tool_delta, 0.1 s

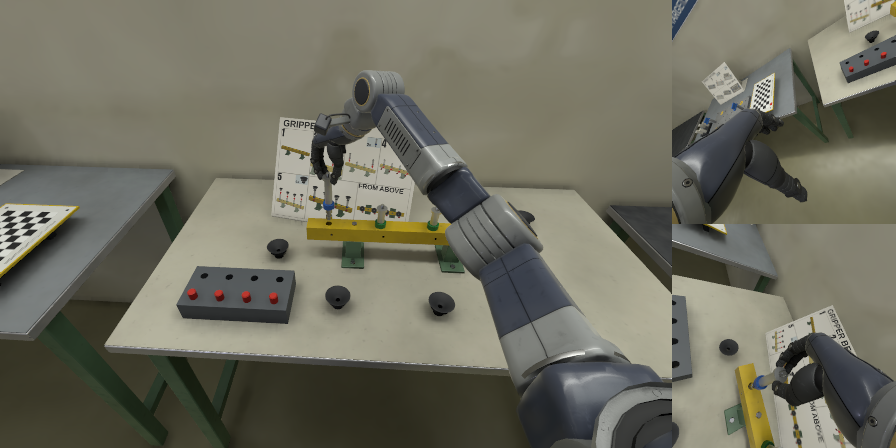R -16 377 636, 0 100 0, -67 0 74, 18, tips 16 30 124, 24 64 125, 6 62 125, -10 42 56, -22 42 51. L -519 275 63, 0 100 0, 29 0 -96, 96, tips 15 12 123, 21 -106 124, 4 -106 125, -13 -107 122, -28 -104 102. Base. Head -17 39. Camera 626, 0 63 78, 100 0 0

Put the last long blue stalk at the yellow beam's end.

R500500500500500500485t501517495i499490497m499492496r500500500l500500500 L500500500500500500500 B500500500 E500500
